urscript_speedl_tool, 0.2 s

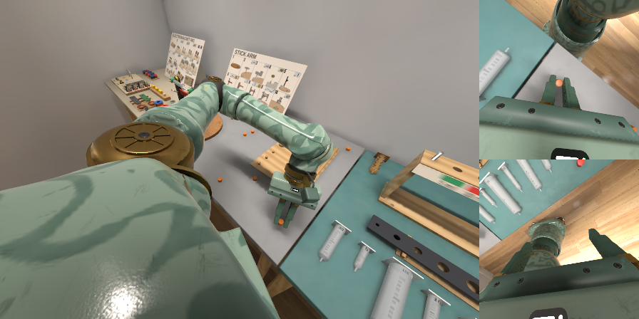R 289 203 -195, 0 100 0, 41 0 -91, 110. L 110 411 177, -21 89 -42, -93 -4 37, 14. Base. Head 66 46. Camera 456, 0 72 70, 100 0 0

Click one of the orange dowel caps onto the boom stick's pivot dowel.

speedl(in_tool([0.000, 0.000, 0.000, 0.00, 0.00, 0.00]), a=5) # right
rq_move(0) # right
speedl(in_tool([-0.121, 0.175, -0.111, -0.18, -0.34, 0.12]), a=5) # left
rq_move(255) # left
set_base([0.000, 0.000, 0.00])
set_head([0.00, 0.00])
